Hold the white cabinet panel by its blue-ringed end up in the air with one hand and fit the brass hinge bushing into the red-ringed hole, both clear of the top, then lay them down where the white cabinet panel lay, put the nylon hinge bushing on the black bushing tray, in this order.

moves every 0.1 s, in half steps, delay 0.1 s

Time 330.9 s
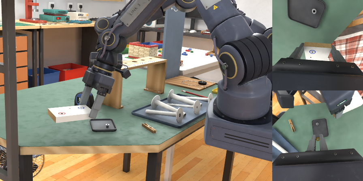C515 R480581530510584447402500482011e546499563 L470590497470594484547500412080e536473506

R489488473 L574498530500538500500
R489488471 L569498533500540500500
R488490468 L561496538500540500500
R490494465 L551498538498540500500
R490498465 L539498536500538500500
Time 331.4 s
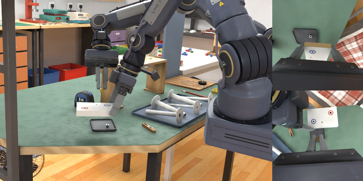C515 R476578523510584447402500482011e544501559 L488590505466594496513500401080e545466502

R492498465 L527498526500534500500
R493502461 L515498518500526500500
R495504460 L508498509500516500500
R498506462 L503498504
R499506472
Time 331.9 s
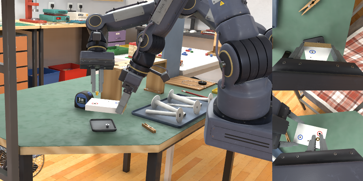C515 R474578513510584447402500482011e542505553 L494590511466594504486500401080e546464500

R501506482
R501510492
R502514498
R502514502
R502510502
